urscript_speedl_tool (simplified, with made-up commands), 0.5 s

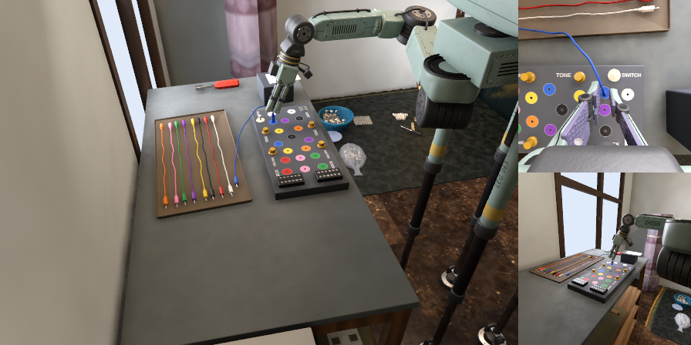R 12 640 1126, -33 94 -7, -16 1 99, 15. Base. Camera 728, -3 63 78, 100 5 0

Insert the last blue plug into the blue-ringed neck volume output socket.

speedl(in_tool([0.112, -0.132, -0.045, -0.27, -0.17, 0.80]), a=5)
rq_move(223)
set_base([0.000, 0.000, 0.000])
